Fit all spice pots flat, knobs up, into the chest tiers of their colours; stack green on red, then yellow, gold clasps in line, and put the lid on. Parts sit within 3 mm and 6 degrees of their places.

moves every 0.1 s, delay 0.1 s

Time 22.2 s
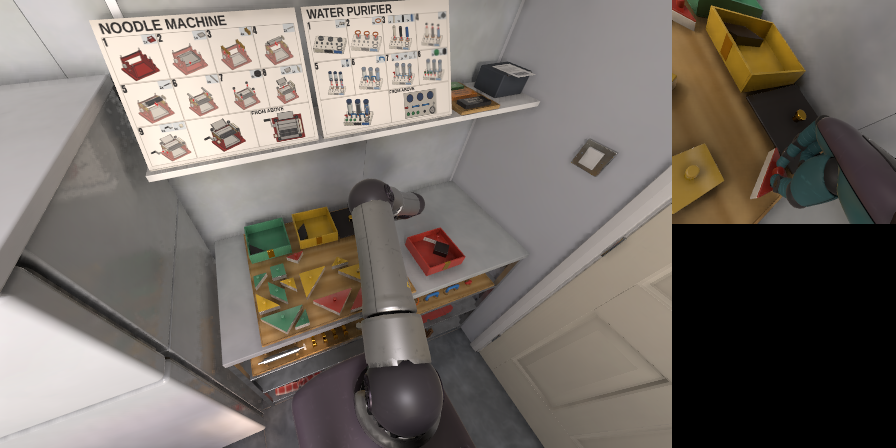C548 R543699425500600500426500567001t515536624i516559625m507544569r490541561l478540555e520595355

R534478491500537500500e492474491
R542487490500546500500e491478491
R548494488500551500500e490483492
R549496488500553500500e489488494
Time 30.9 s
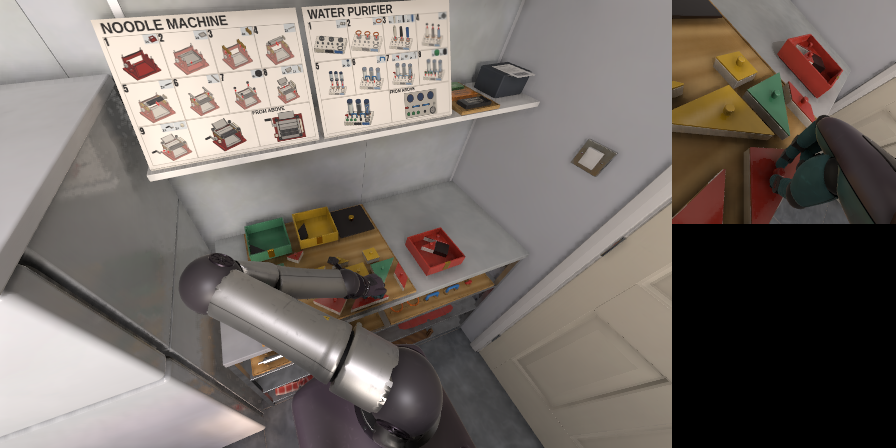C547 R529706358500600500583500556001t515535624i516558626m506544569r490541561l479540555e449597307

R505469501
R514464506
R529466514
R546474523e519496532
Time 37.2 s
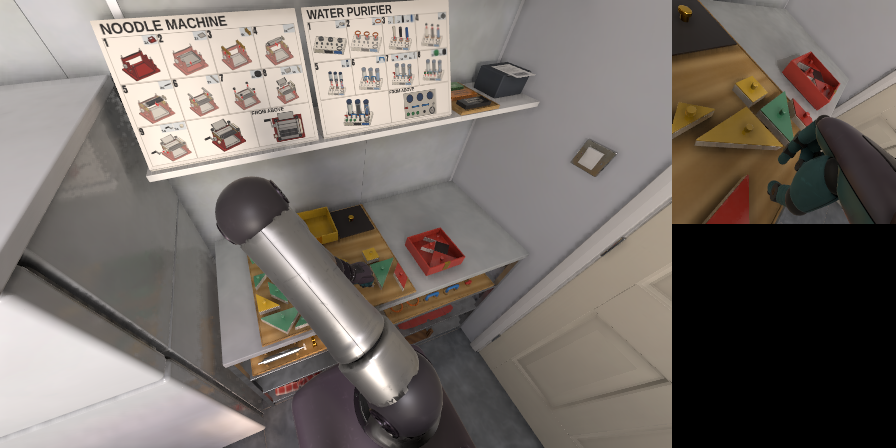C547 R515695361501600501583499556012t515528624i516566626m506543574r490540566l479539560e472564316

R457514481e490505493
R475515489e489510498
R490511494e492509500
Re495505501
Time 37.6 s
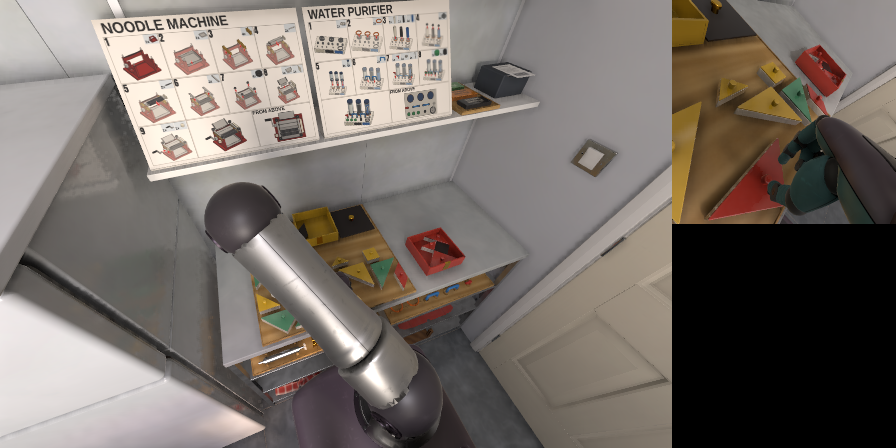C547 R501699355501600500583499556012t515528624i516566626m506543574r490540566l479539560e470563313

hold
hold
R501500500
hold
R501504500t500505500i500494500
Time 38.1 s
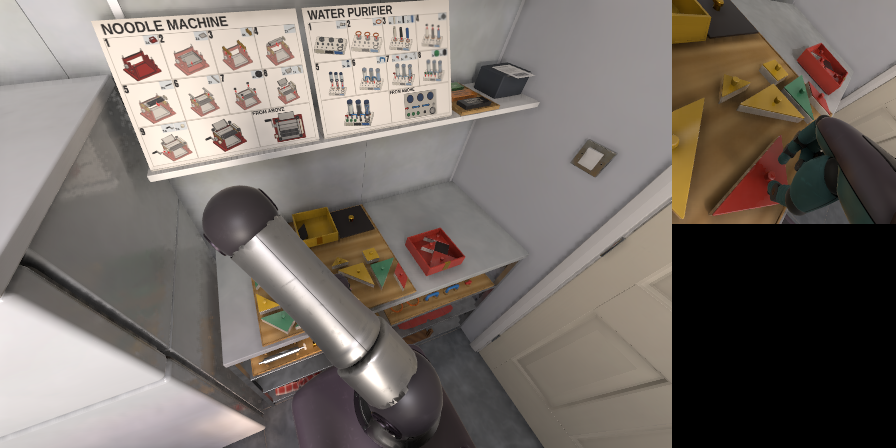C547 R500701355500600500583499556012t515528624i516566626m506543574r490540566l479539560e469565313

R502512500500500501500
R502518500t500505500i500493500
R502516500t500505500i501493500
R502509500t500504500i501493500
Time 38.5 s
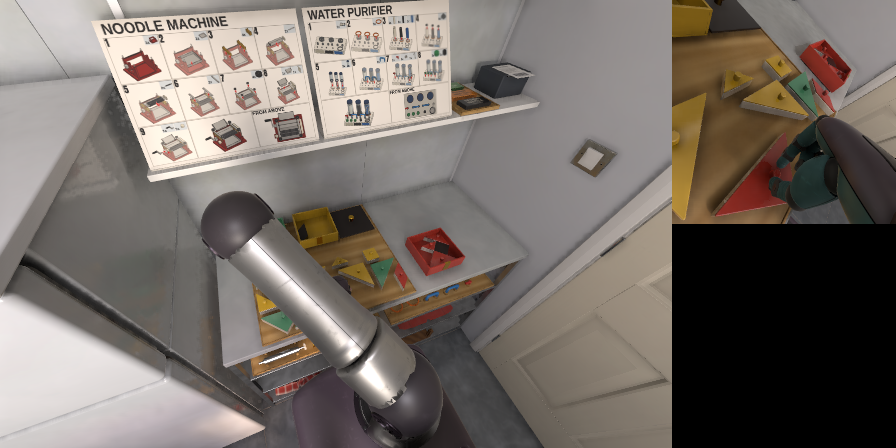C547 R501705355500600500583500556004t515533624i516559626m506543574r490540566l479539559e466568314

Rt500502500
Rt500504498i501494497m500500499r500500499l500500499
R501501499t500505498m500500497r500500498l500500498
Rr500500497l500500497
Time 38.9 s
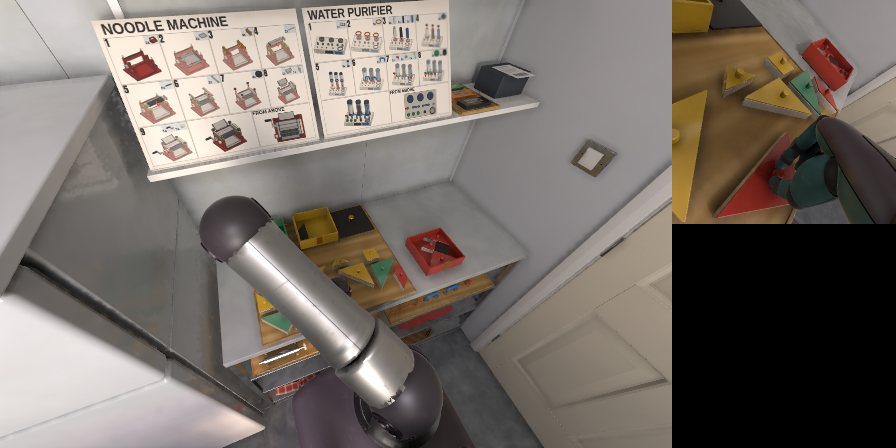C547 R501706355500600500583500556002t515534625i516557627m506543574r490540566l479539559e465571314

Rt500504499i500496499m500500497r500500497
Rm500500497l500501498
hold
Ri501495498r500501499l500501499
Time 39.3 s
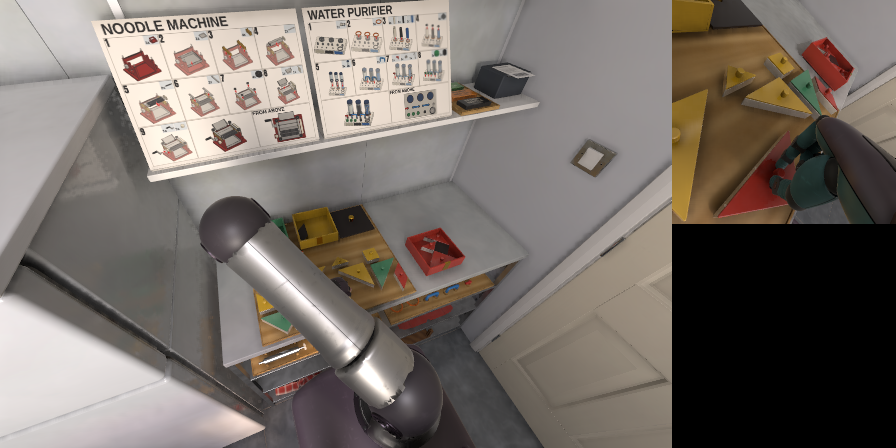C547 R501706355500600500583500556001t515534624i516557626m506544569r490540562l478539556e465571314

hold
R501498500
R501492499
R502483500
R505471501500499500500
R511464506500495500500e524467491
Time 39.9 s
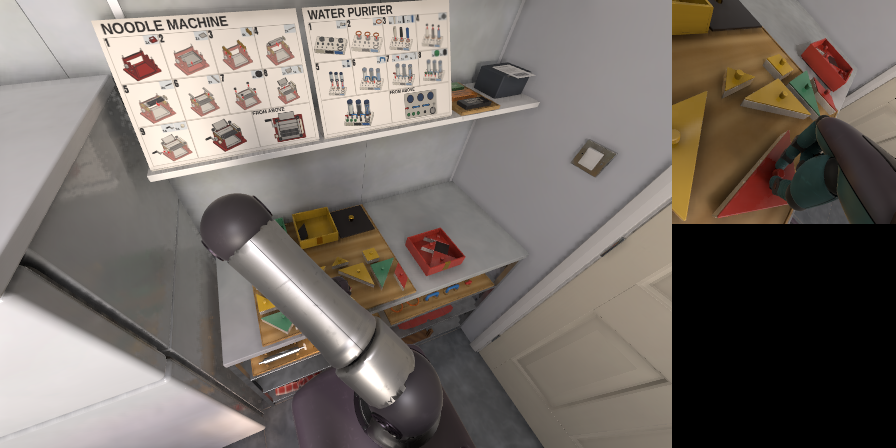C547 R501704355500600500583500556002t515534624i516557625m506544569r490541561l478540555e466569314

R526466514500488500500e513477486
R535473520500482500500t501505499r500500499e495494483
R534484517500483500500e486506488
R529492511499487500500e498504503
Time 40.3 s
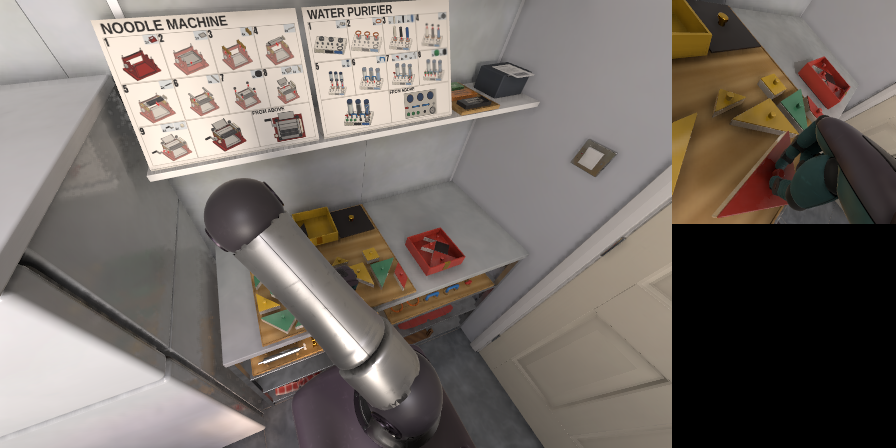C547 R507693360500600500576500565002t515534624i516557625m506544569r490541561l478540555e471560310

R523497508499490500500e521494521
R521499509500490500500e540487532
R520498510500490500500e547485533
R519498510501490500500e546487529
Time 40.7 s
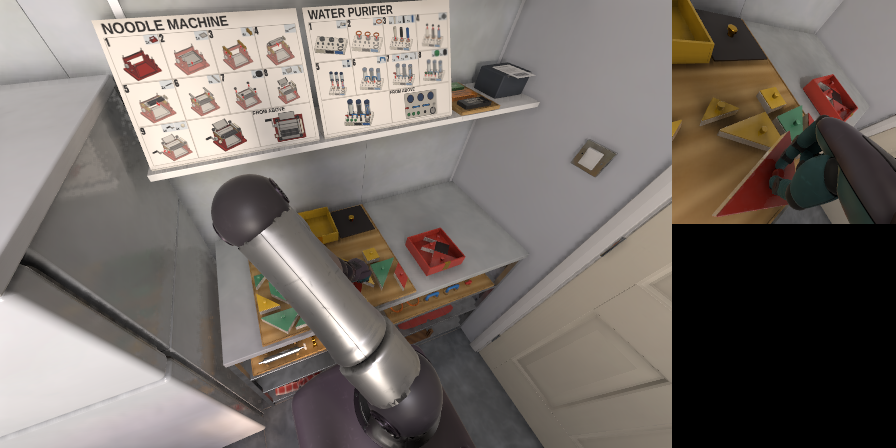C547 R516692363500600499566501575001t515534624i516557625m506544569r490541560l478540555e475560314

R519498510500490500500e543490525
R521498512500488501500e546492525
R531497517500484501500e562491528
R541496522501479501500e579491529
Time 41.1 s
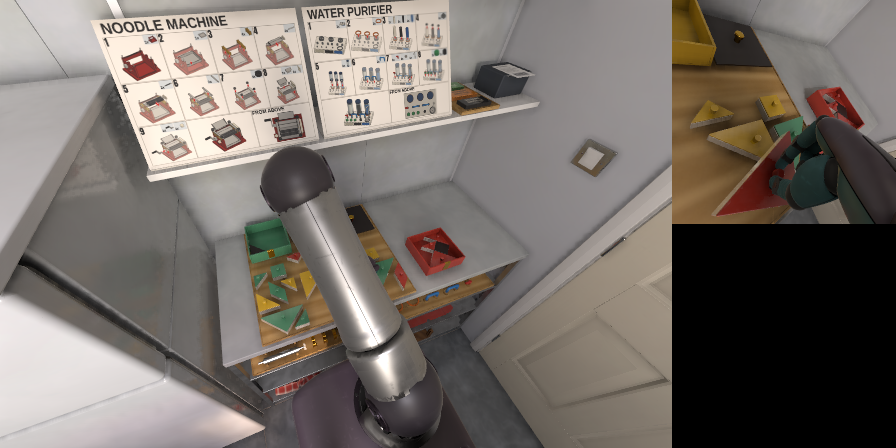C547 R522691367500600499556501583001t515534624i516557625m506544569r490541560l478540555e490556323

R548497526501476501500e591493525
R552497528501473501500
R554497530501472500500
R555496529501472500500
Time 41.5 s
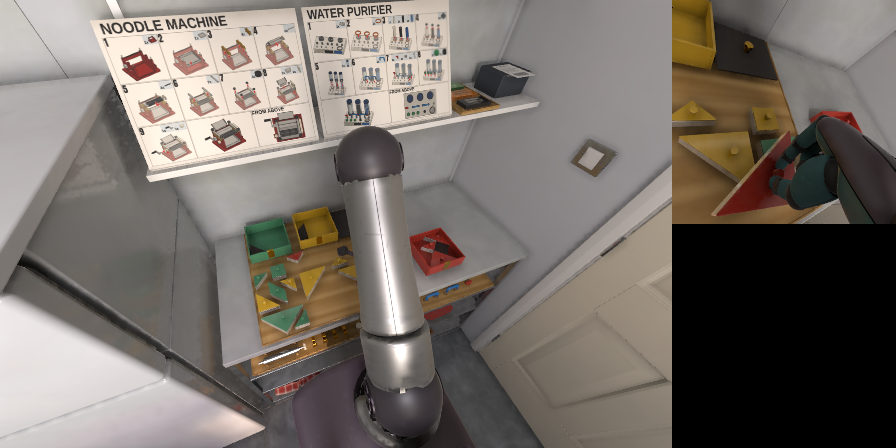C547 R534691373500600499537501593001t515534624i516557625m506544569r490541560l478540555e517554332

R551496526501474500500
R546497523500477500500
R541497521500479500500
R538498519500480501500
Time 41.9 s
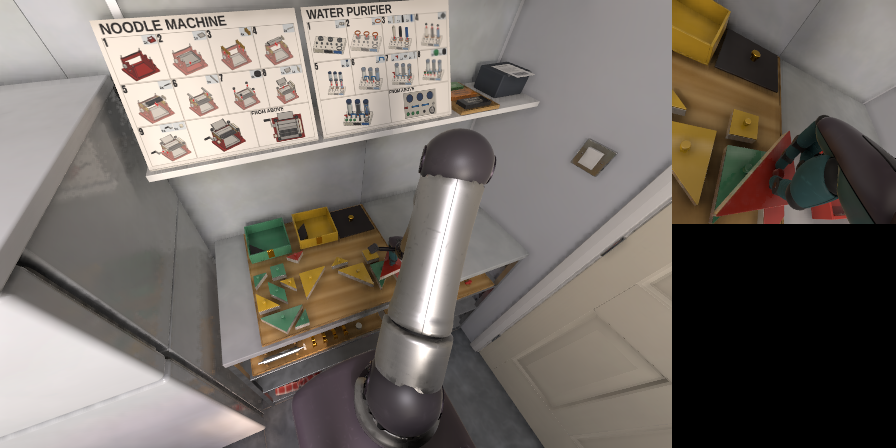C547 R550690383500600499507501600001t515534624i516557625m506544569r490541560l478540555e548555329

R533498517501483501500
R528500514501486500500
R526497514501488499500e596562442
R525496514502489499500
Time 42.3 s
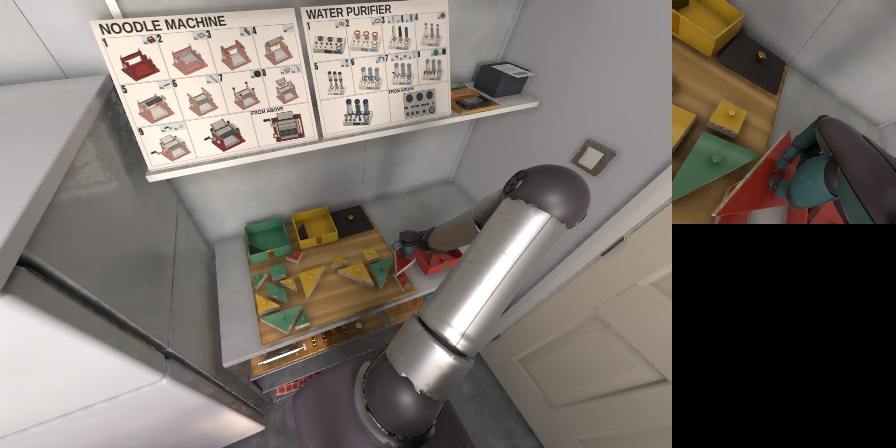C547 R563691390499600499482501598001t515534624i516557625m506544569r490541560l478540555e578564317

R527493514502489500500
R525494512502489500500
R524496513501488501500
R533498519501482500500
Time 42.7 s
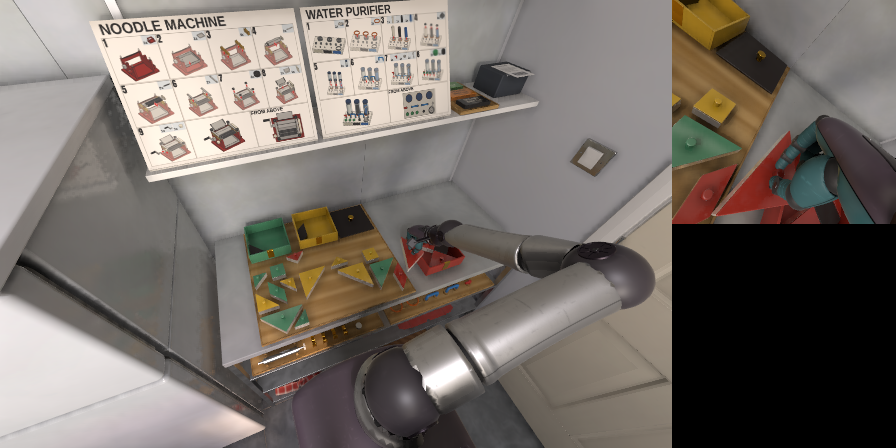C547 R572690394501600500470501595001t515534624i516557625m506544569r490541560l478540555e602587300

R542500524500477501500
R539503521500479501500e508565500
R527504513501485501500
R512503505501492500500
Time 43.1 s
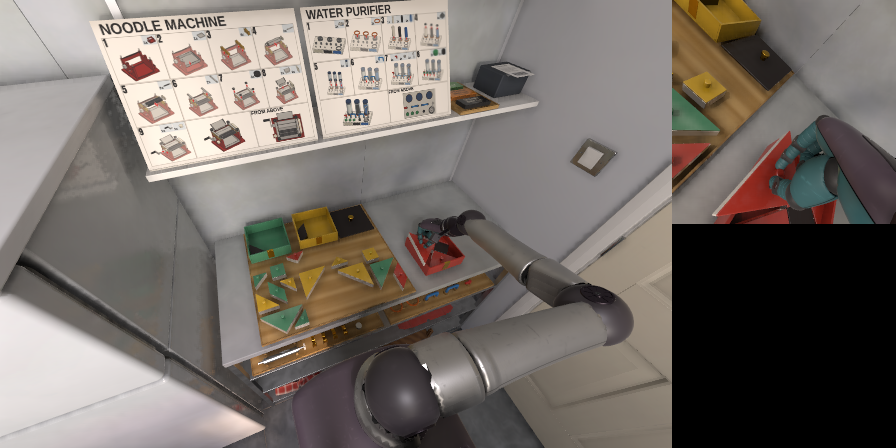C547 R583690401500600500453500588001t515534625i516557625m506544569r490541560l478540555e609610296

hold
R501500500
hold
hold
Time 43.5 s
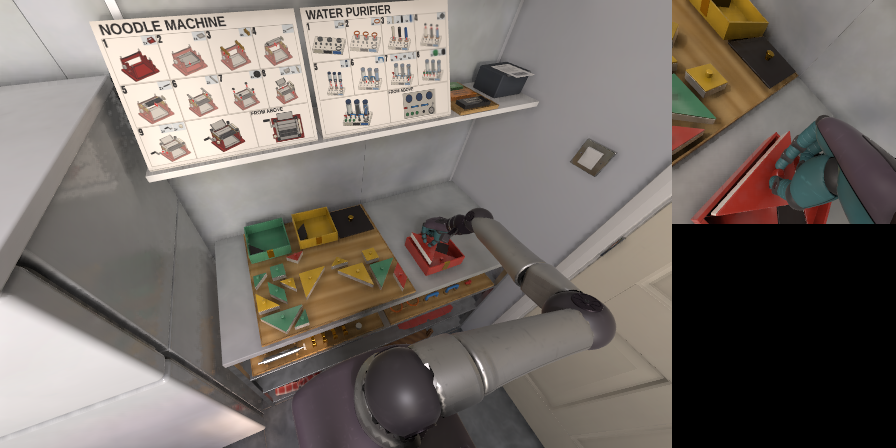C547 R587691403500600500444500583001t515534625i516557625m506544569r490541560l478540555e609615297

hold
R498501499499498498500
R497503499499497497500
R497507499499497497500
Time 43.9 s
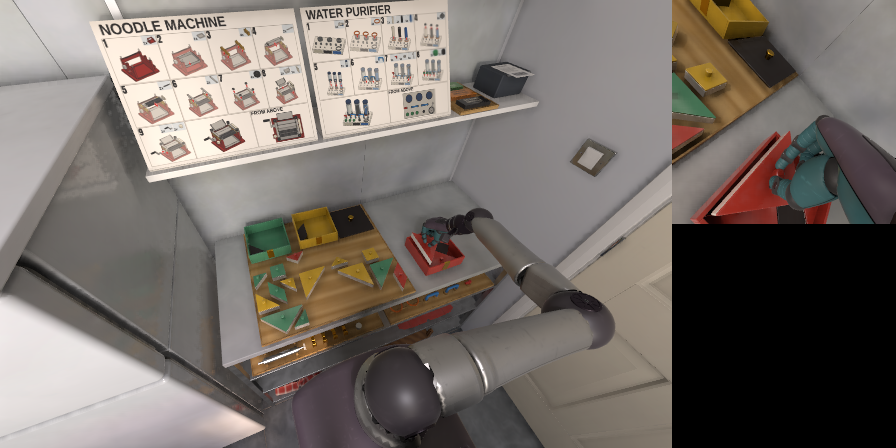C547 R588691403500600500444500583001t515534625i516557625m506544569r490541560l478540555e609615297

R498510499
R498514499
R498517498
R498518498
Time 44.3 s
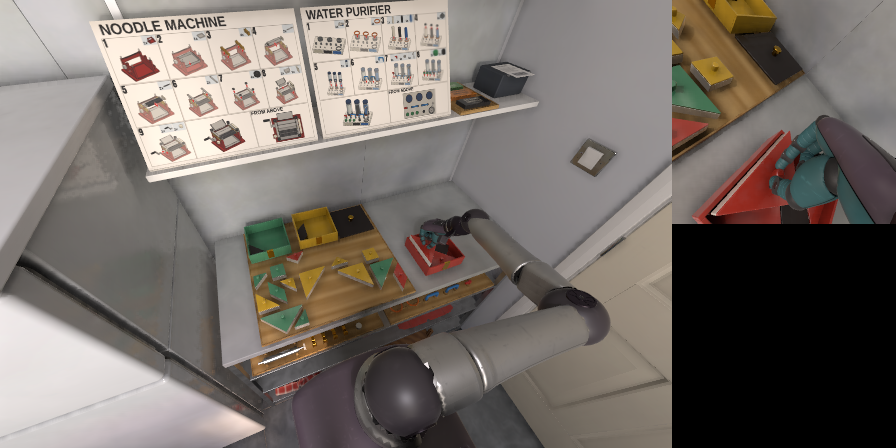C547 R587694403503600499442502581001t515534625i516557625m506544569r490541560l478540555e608616299

R498517498
R499511499
R499505499
hold
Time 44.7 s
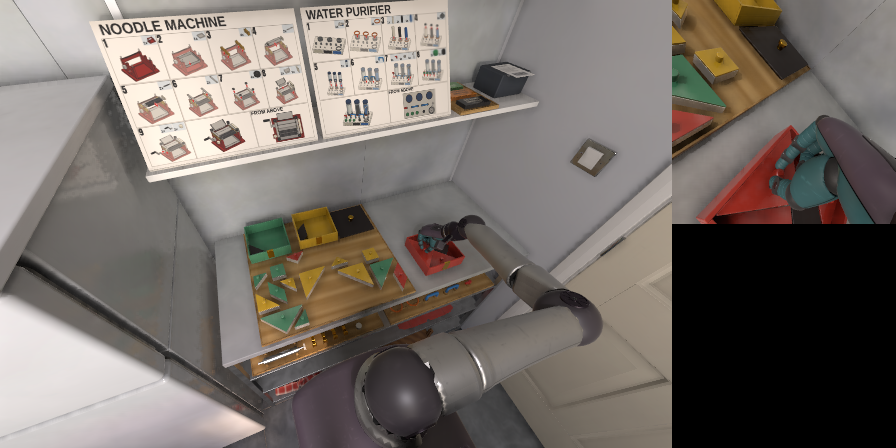C547 R587701403503600499441502581001t515534625i516557625m506544569r490541560l478540555e608619299

hold
hold
R500504499
R500510499
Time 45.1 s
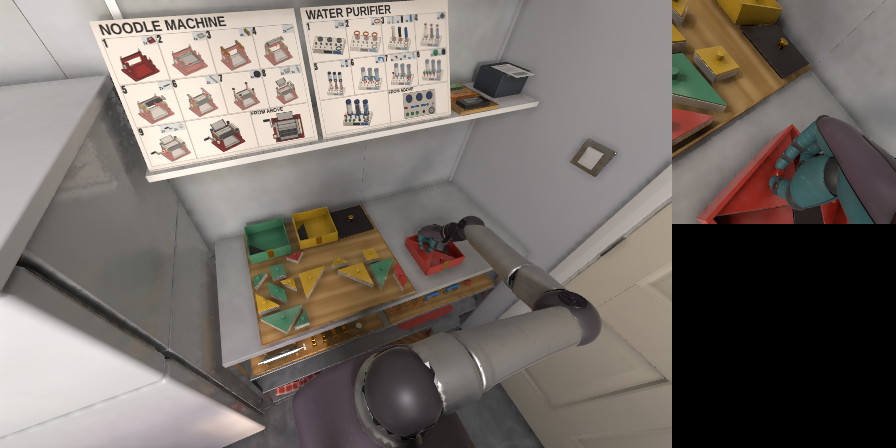C547 R587701403503600499441502581001t515534625i516557625m506544569r490541560l478540555e608620300

R500512499
R499509500
hold
R499501499
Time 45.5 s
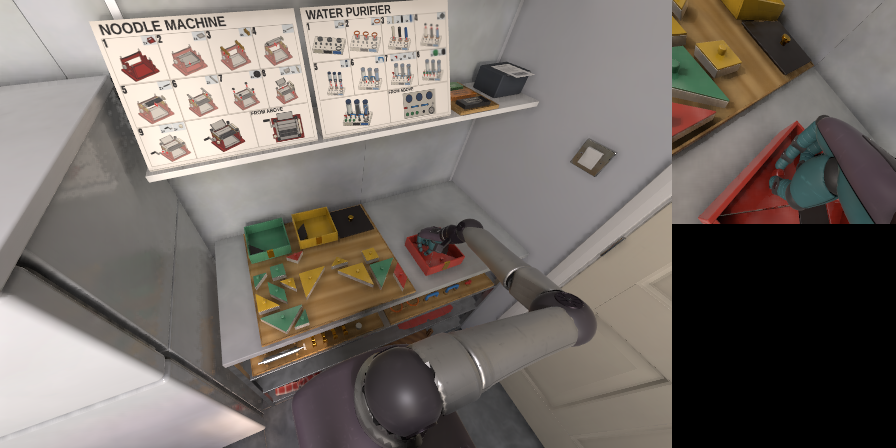C547 R587705403503600499441502581001t515534625i516557625m506544569r490541560l478540555e607622300

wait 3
R500500499t500503499i500498499
Rt500499500i500499500
Rt500498500i500502500
R500499499t500496500i500504500
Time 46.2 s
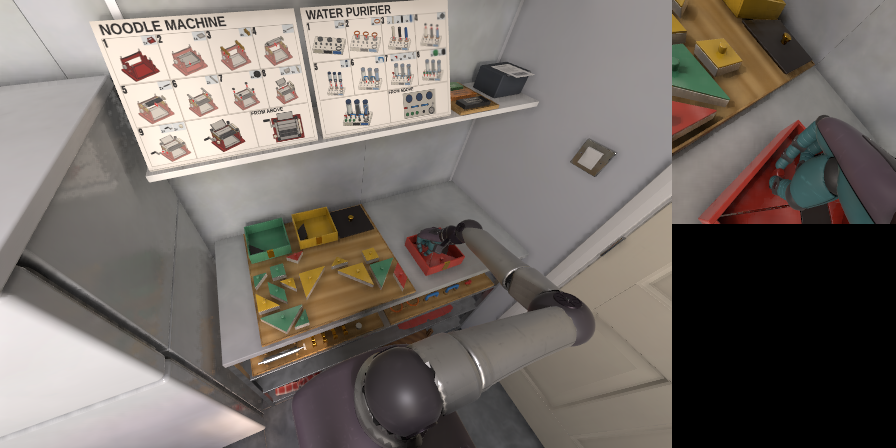C547 R587706403503600499441502581002t515533624i516557626m506544569r490541560l478540555e607622300

R500494499t500493500i499508500m500500501r500500501l500500501
R499487499t500495500i499508500m500500502r500500502l500500502e501493499
R497475498t500498500i499505500r500499504e502486497
R494467494m500500502l500500502e504480493
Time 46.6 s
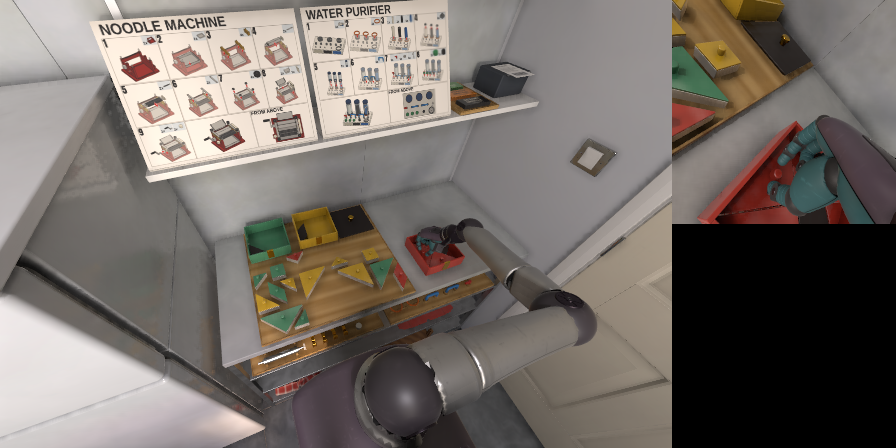C547 R587703403503600499442502581012t515527625i515565625m506544570r490541562l478540557e607621300

R484468484m500500502r500500502
R472476473500501501500m500500502r500500502e506473480
R457489459m500500502l501500501e506471475
R447500450500502502500m500500502l501499502e505472474
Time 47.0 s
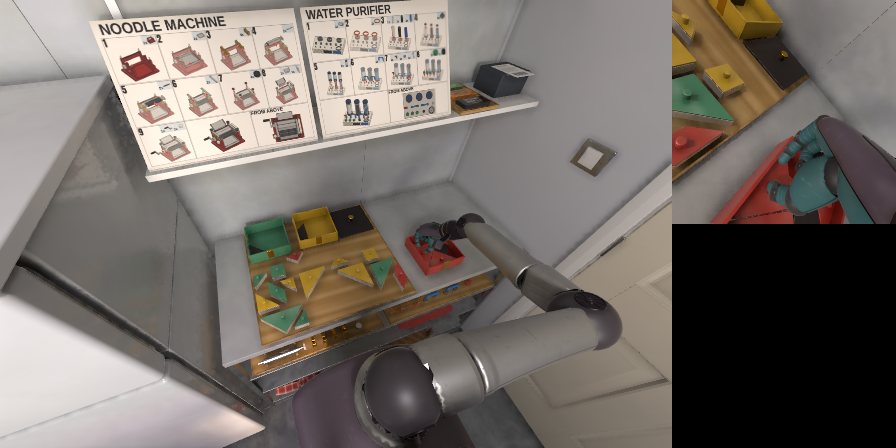C547 R581694398503600499442502581012t515528624i515566625m506543572r490540565l478540558e609613296

R446510449l501499501
R453515456501502502500
R468517470501501502500
R482515483
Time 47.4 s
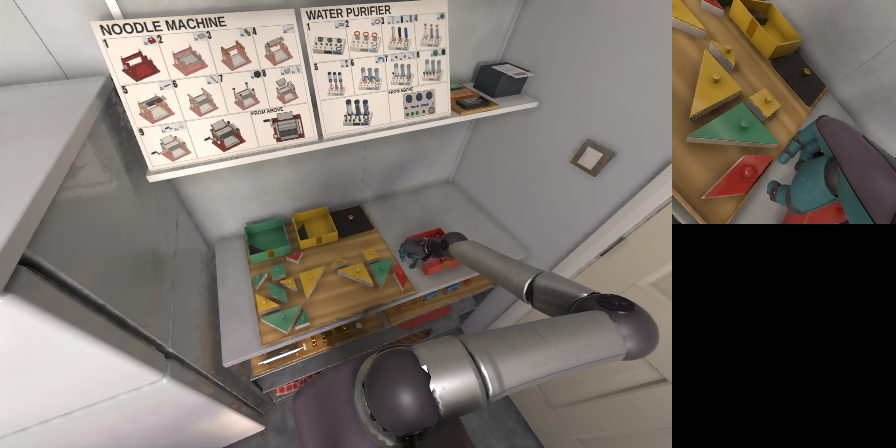C547 R564697383501600500444501583012t515528624i515566625m506543574r490540566l479539559e610604290

R492510492
hold
hold
R499500499
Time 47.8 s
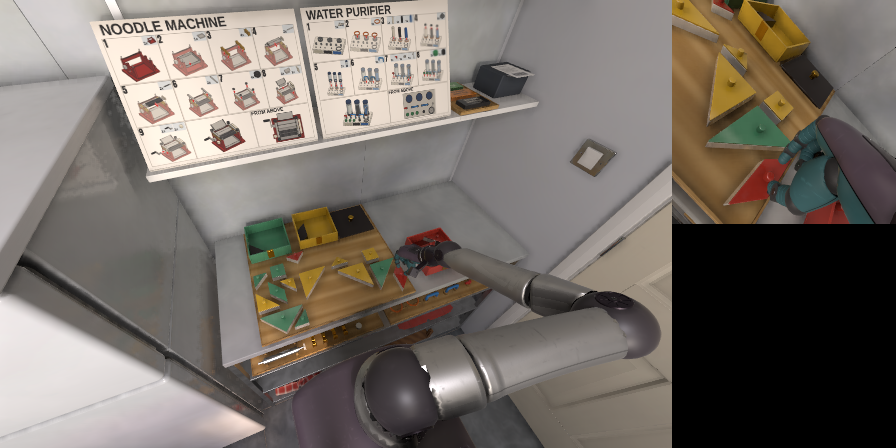C547 R561701380500600500444500583012t515528624i515566625m506543574r490540566l479539559e610602290

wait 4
R500500500
hold
hold
hold
R499509499t499505500i500495500
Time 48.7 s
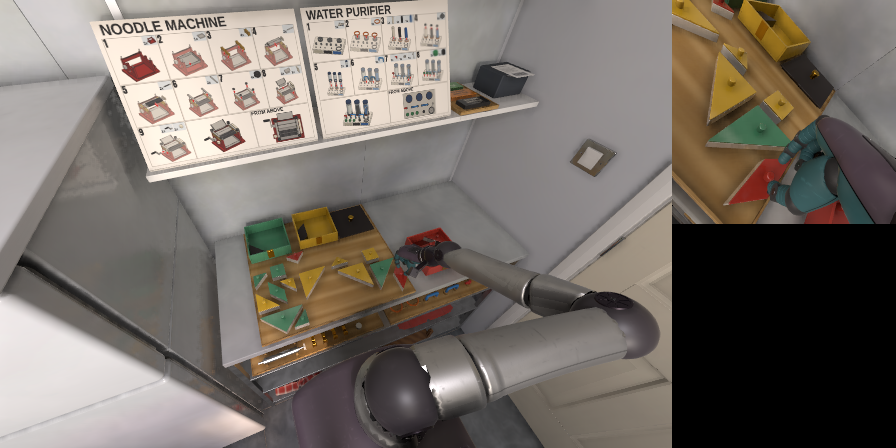C547 R561701380500600500444500583012t515528624i515566625m506543574r490540566l479539559e610603290

R499517499499499500500
R499518499t500505500i501495500
R499512499t501505500i501494500
Rt500505500
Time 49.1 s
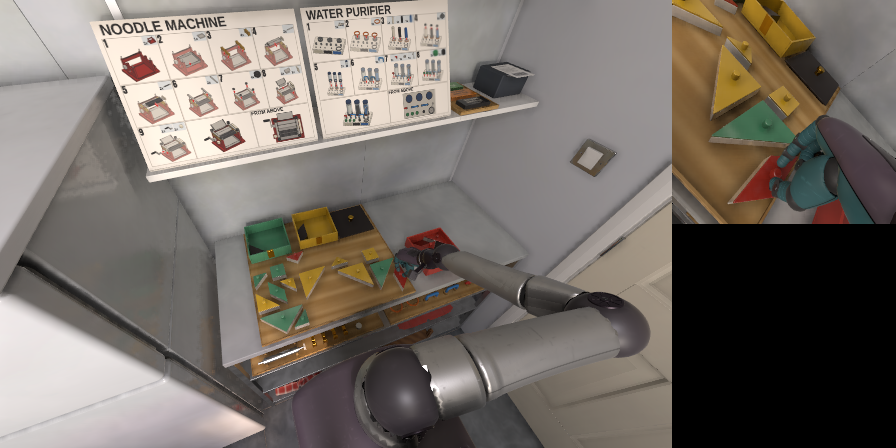C547 R561706380500600499443500582004t515533625i516561626m506543574r490540566l479539559e610606291

Rt500499500i500495500
Rt500503499i500497499
Rt501505498i501495498m500500498r500501498l500500498
R499500499t501507498i501495498m500500497r500500497
Rl500500497
